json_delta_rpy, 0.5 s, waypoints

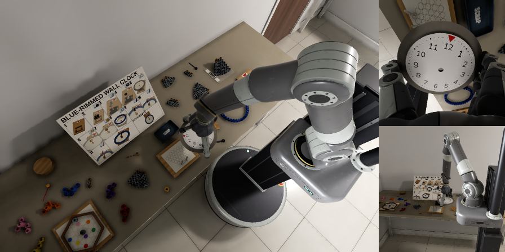R 268 -370 119, -1 -4 -100, -35 -94 4, 152, tips 0 -107 167, 30 95 176, 0 100 172, -30 94 176. Base. Camera 618 -148 1049, -34 -27 -90, -74 67 8

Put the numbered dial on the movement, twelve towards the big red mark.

{"arm": {"position": {"x": -1.1, "y": -0.2, "z": -0.2}, "rotation": {"roll": 0.0, "pitch": -0.1, "yaw": 0.0}, "thumb": {"thumb_x": 0.0, "thumb_y": 6.2, "thumb_z": 3.4}, "index": {"index_x": 0.0, "index_y": -2.5, "index_z": 1.0}, "middle": {"middle_x": 0.0, "middle_y": -2.5, "middle_z": 1.3}, "ring": {"ring_x": 0.0, "ring_y": -4.4, "ring_z": 1.3}}, "base": {"forward": -39.1, "left": 5.0, "turn_left": -15.1}}
